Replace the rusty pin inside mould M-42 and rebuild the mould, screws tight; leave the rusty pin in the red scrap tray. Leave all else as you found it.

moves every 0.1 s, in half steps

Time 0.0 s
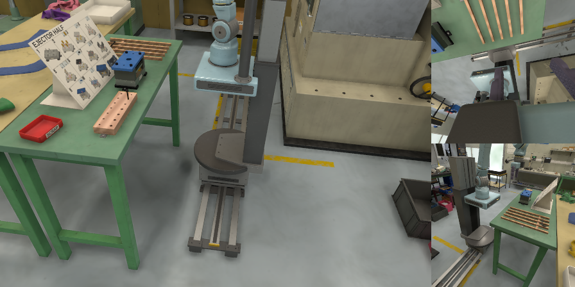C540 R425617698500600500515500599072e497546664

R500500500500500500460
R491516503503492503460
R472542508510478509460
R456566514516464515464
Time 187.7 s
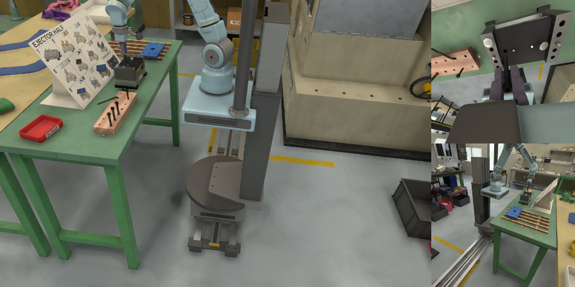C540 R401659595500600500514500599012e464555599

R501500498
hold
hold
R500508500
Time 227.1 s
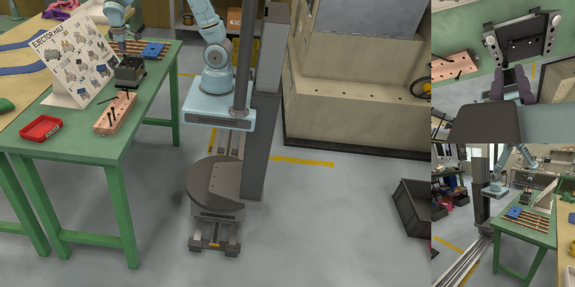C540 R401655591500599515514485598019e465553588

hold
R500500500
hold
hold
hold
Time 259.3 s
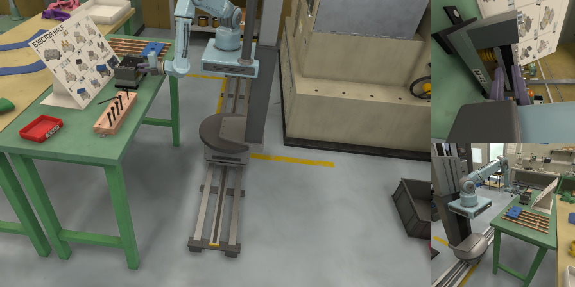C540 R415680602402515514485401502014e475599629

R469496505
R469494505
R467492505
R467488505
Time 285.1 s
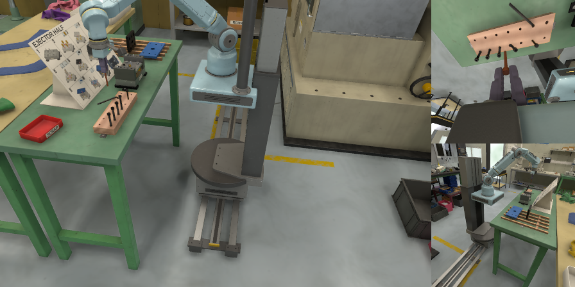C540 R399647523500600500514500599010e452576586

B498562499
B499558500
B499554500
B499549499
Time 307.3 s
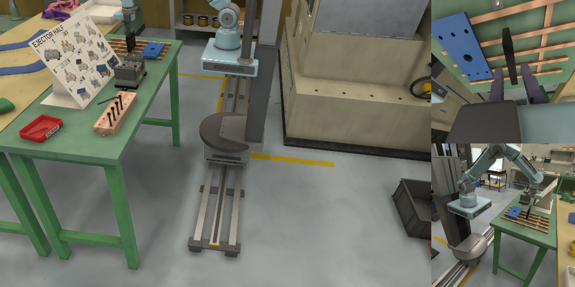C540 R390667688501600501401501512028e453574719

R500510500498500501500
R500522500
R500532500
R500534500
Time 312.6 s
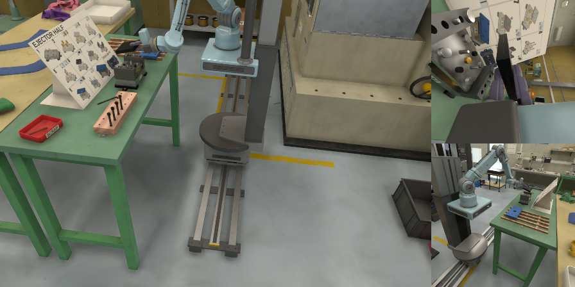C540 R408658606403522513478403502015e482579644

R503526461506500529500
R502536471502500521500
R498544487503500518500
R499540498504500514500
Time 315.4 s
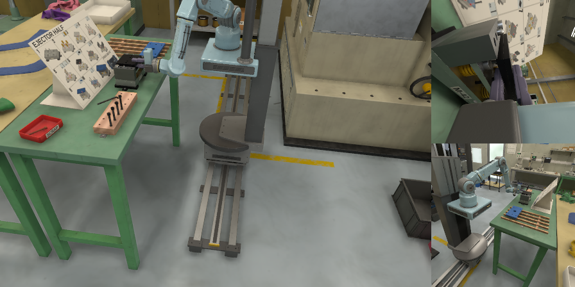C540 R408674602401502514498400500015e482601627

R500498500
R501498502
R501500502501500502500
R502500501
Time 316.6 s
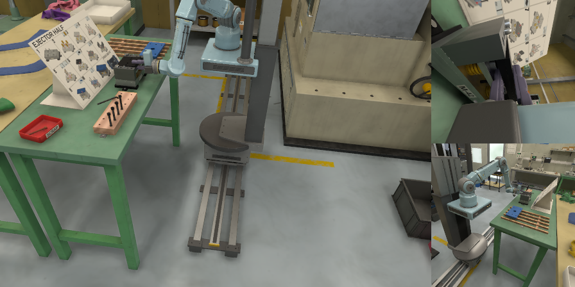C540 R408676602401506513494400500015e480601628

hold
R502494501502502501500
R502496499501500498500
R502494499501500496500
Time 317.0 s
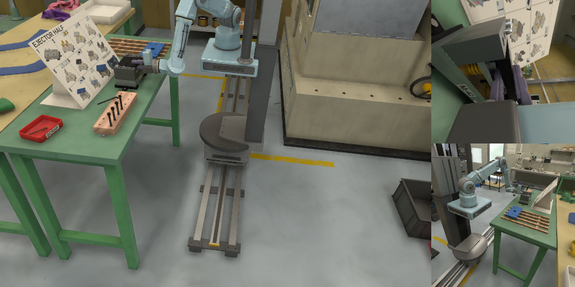C540 R408676602401509513491400501015e480600628

R502494501501500496500
R502494501501500498500
R502496501500500500500
hold
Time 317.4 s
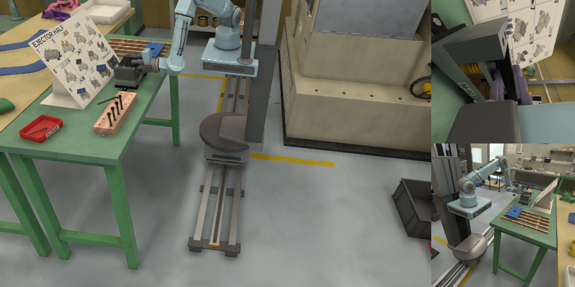C540 R408676602402513513487401501015e479598630

hold
R502498501501500498527
hold
R502496501
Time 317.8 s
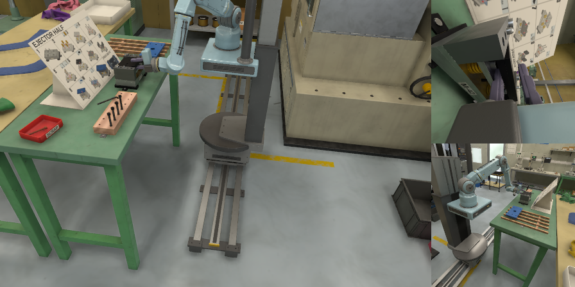C540 R408676602402515513485401502030e478598630

R502496501501500502500
hold
hold
R504496499
R509494498
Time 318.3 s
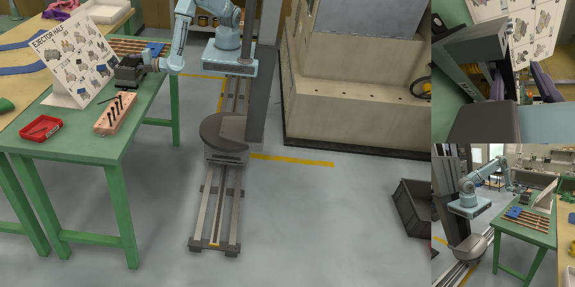C540 R408676602402514513486401502042e479598630

R513494498
R517494499
R517496499
R515496498
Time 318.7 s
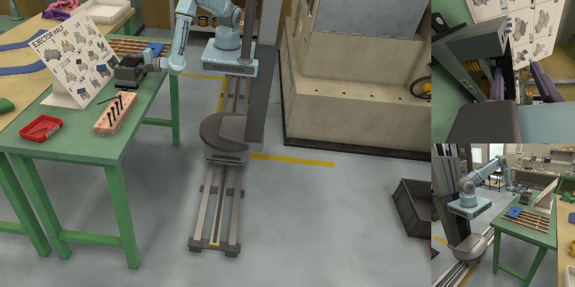C540 R410676601402514513486401502042e480597630

R513496498
hold
R509494498
hold
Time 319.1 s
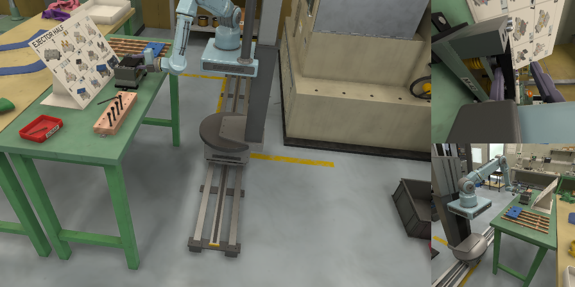C540 R411676601402514513486401502042e480597630

hold
R507496498499500489500
R509496498497500476500
R509496498496500470500
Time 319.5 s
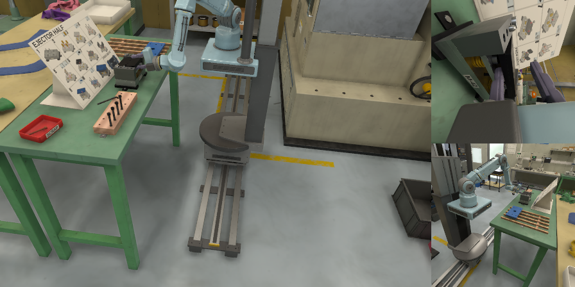C540 R411676601404526513475403503042e478594633

R508496500496500470500
R506496500496500470500
R506496500497500468500
R504496499497500468500
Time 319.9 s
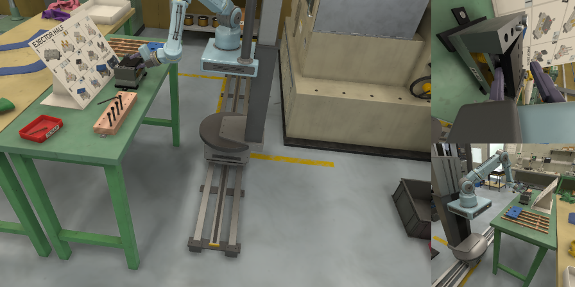C540 R412677601413548512452413506042e473588641

R502498501496500470500
R502500501496500470500
R502500501496500470500
R502502501497500476500
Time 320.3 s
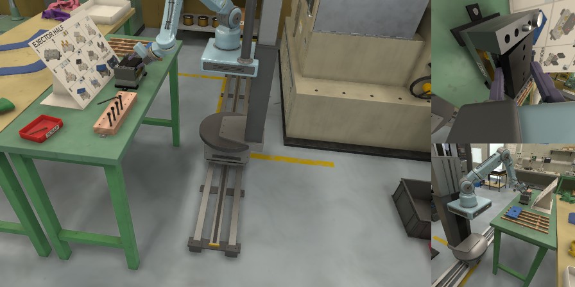C540 R412677601427567510433426509042e468584649

R502502501498500485500
R500502500500500494500
R502502501
R502502501
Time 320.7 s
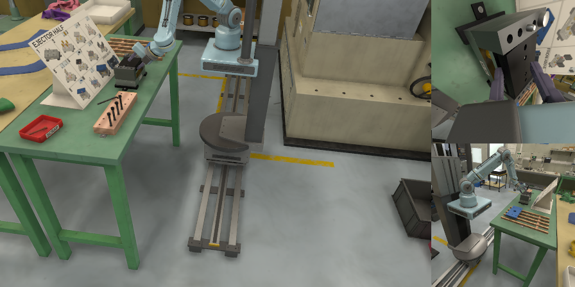C540 R413678601430571510430430509042e466584651

R502502501
R502502501
R502502501
R504502501
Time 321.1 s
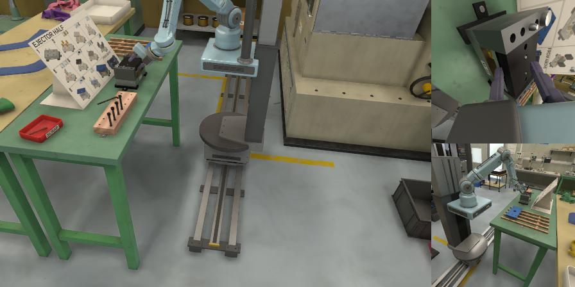C540 R413679601430571510430429509042e466584651

R504500499
R506498500
R511494499
R517490499
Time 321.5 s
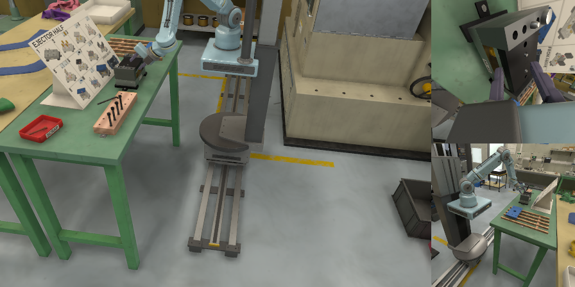C540 R415678601430571510430429509042e467584651

R518488497
R511492499
hold
hold
hold
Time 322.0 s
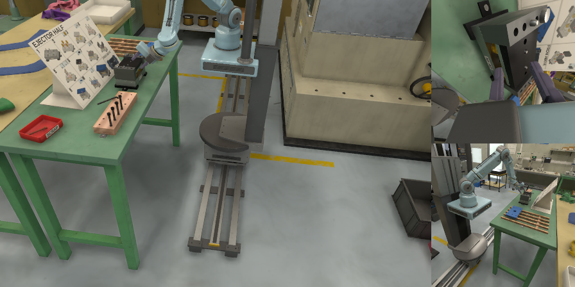C540 R417677600430571510430429509042e469582651

hold
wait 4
R498482499498500485484
R497462503496500472500
R490456514495500467500
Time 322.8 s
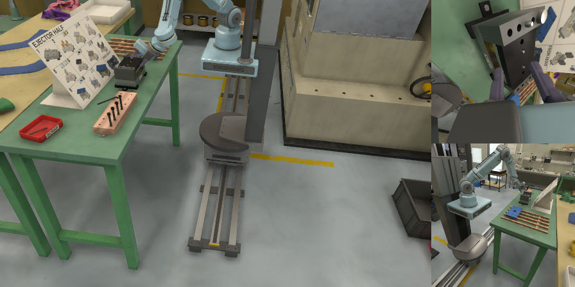C540 R417673601438578509423437510042e467580655

R486462519495500467500
R480476525495500467500
R476486533495500467500
R470490539496500465500
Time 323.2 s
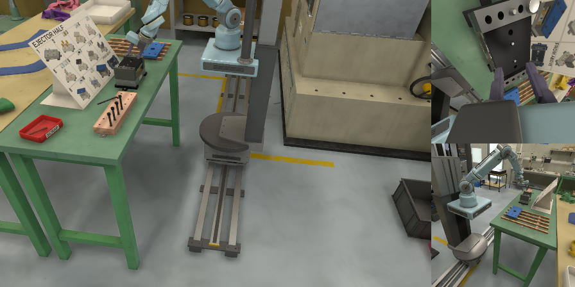C540 R413667606459591506410458512030e460577668

R466492544496500465500
R463492548494500465500
R465494548495500467500e452526557
R468494545495500467500
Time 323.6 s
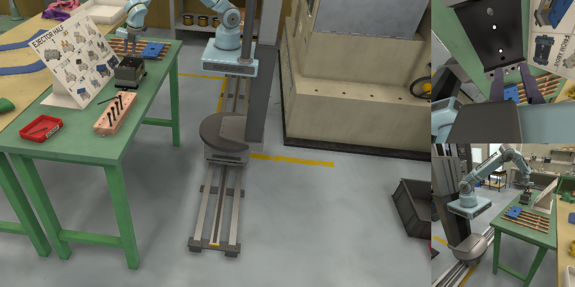C540 R405665616483599502402483514026e451581680

R472498538494500469500
R479508527497500480500
R487520517499500489500
R493516508
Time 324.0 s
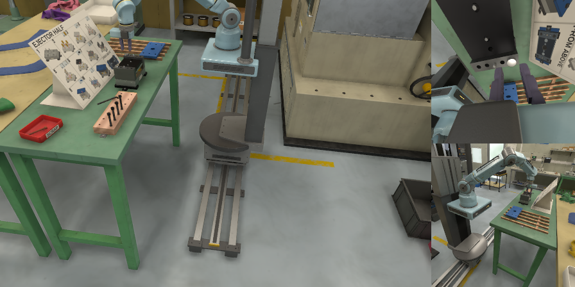C540 R401667622500600500401500514026e444587686

hold
R500500500
hold
R500502500
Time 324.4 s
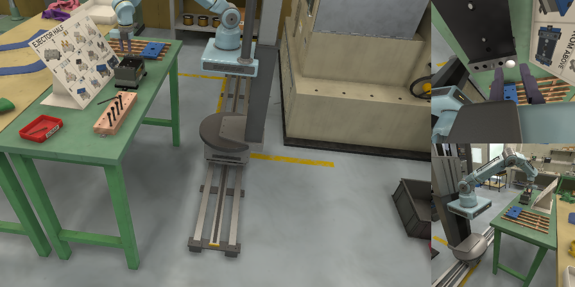C540 R400667623500600499401500514026e444587686

R500508500
R500516500
R500520500
R498518499
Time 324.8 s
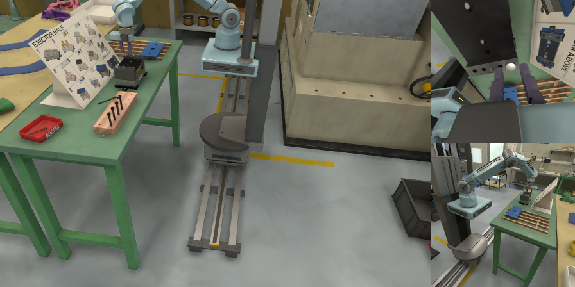C540 R400670623500600500401500514026e443589686

R496512501
R496508501500500500474
R496504501
hold
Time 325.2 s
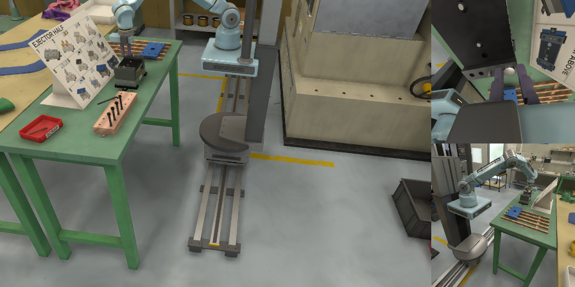C540 R399672623500600499401500514017e442590685

hold
R500500500
hold
hold
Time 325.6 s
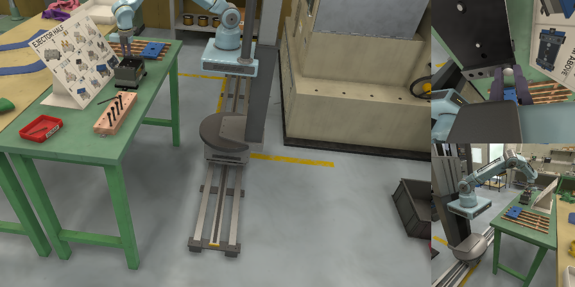C540 R399672623500600500401500514016e442590685

R500496500
R500490500
R500478500
R503470497
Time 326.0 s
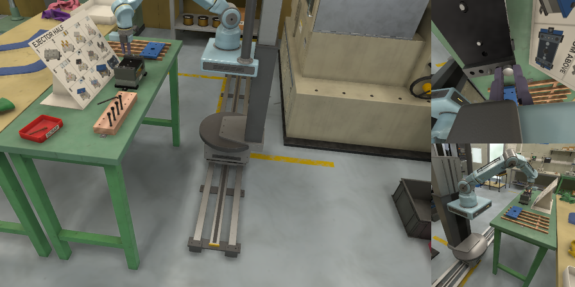C540 R399670623500600500401500514016e443589685

R518472482
R533480466
R536502463
R527520471
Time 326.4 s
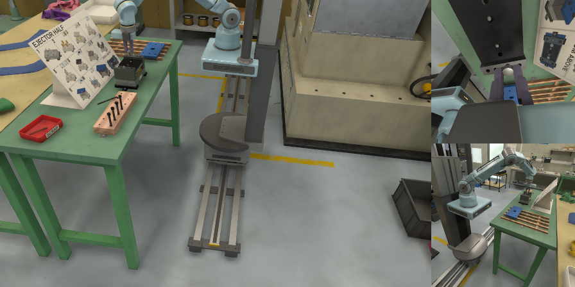C540 R404666618500600500401500514016e446586682

R515518484
hold
hold
hold
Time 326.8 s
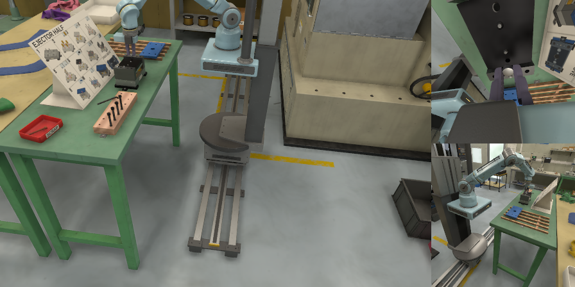C540 R407669615500600500401500514016e446587681

R498508499
R498514499
R498514499
R500512500
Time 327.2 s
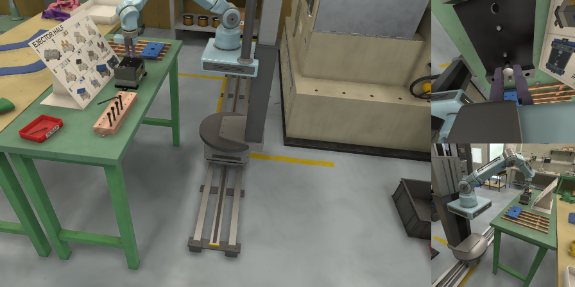C540 R406671615500600500401500514016e445588680

R500510500
R500510500
R500508500
R500512500
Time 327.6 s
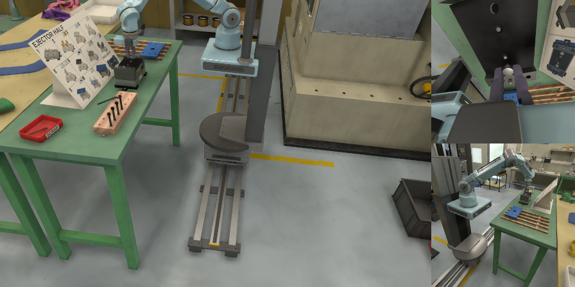C540 R406672615500600499401500514016e445589680

R500514500
R499516502
R499518502
R500518500
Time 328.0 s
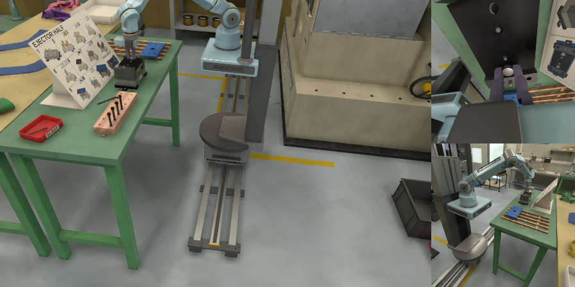C540 R406674615499600499401500514016e444589680

R500518500
R500518500
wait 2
R500516500
R500518500
hold
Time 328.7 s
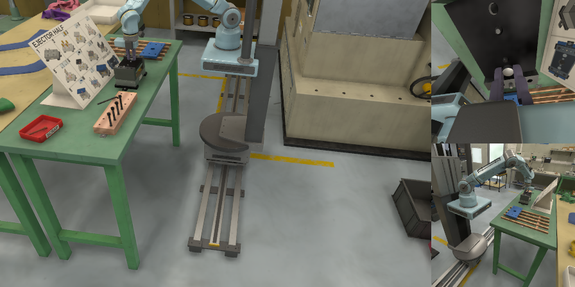C540 R406675615499600499401500514016e444590680

R500520500
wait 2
R500512500
R500506500500500500510
R500504500
R499500502
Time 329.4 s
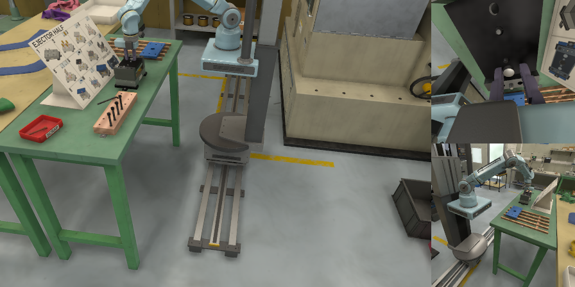C540 R406675615499600499401500514026e444590680

R502498501
R504498499
hold
hold
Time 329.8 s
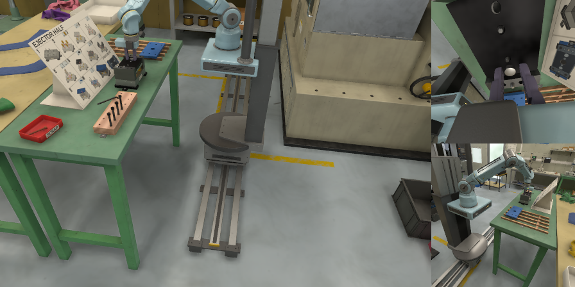C540 R407675615499600499401500514026e444589680

hold
R499470496e503494503
R496444486
R483452458
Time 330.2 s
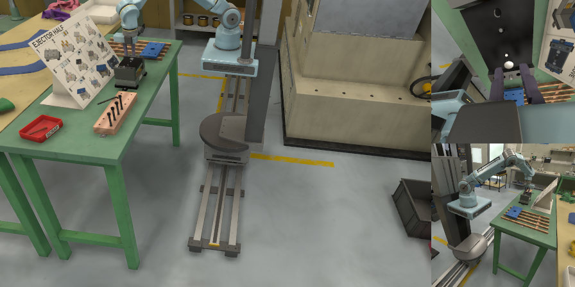C540 R406667613499600499401499514026e446588680

R468476426
R462492418
R464494425
R471500435
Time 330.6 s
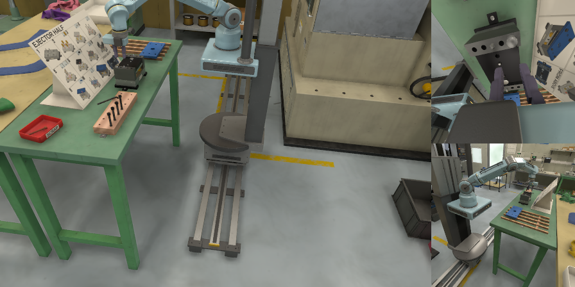C540 R398665596500600500401500514026e446599664

R478514448
R484518468500500500500
R493510488
hold
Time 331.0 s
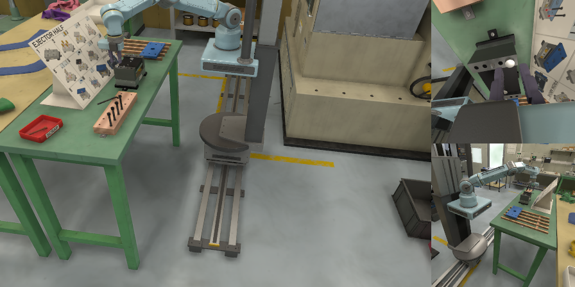C540 R396667590500600500401500514026e446609654

hold
hold
R500510500
R500518500
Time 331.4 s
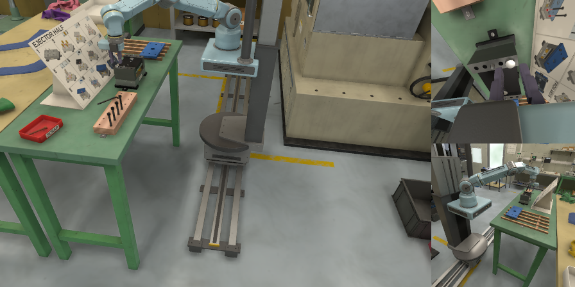C540 R396669590500600500401500514026e446609654

R498520499
R498516499
R496514501
R496510501500500500474
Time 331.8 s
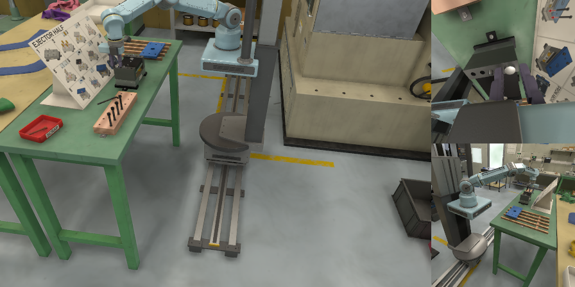C540 R395672590500600500401500514026e445610654

R496504501
hold
hold
R500500500
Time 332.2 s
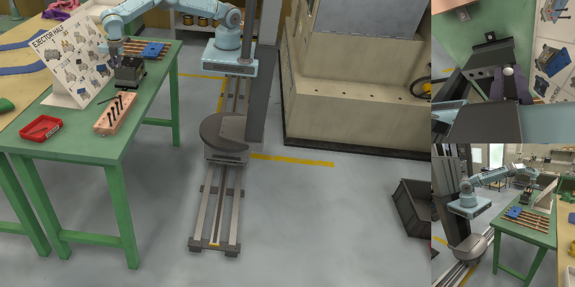C540 R395672590500600500401500514016e445611654

hold
hold
R500496500
R500490500
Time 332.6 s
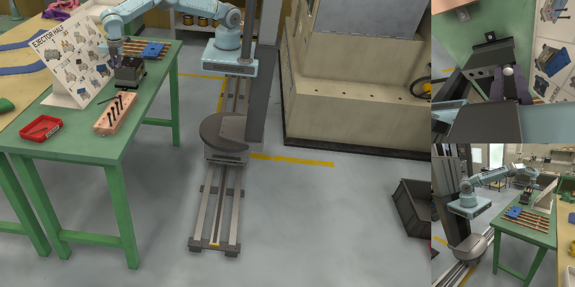C540 R395672590500600500401500514016e445611654

R500480500
R503472503
R521472513
R541480524
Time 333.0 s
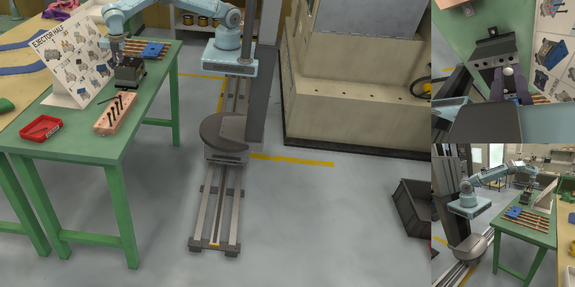C540 R398666592500600500401500514016e446606656

R542500529e496450549
R533518522
R519518512
hold
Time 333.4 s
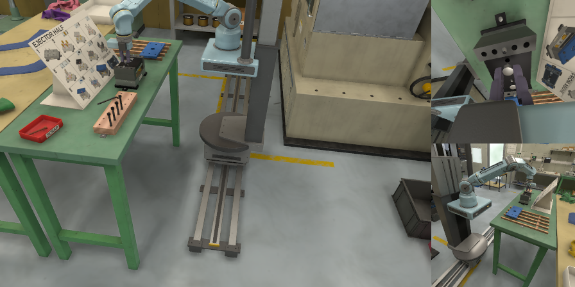C540 R404669596500600500401500514016e446598664

hold
hold
hold
R498508499
R498514499
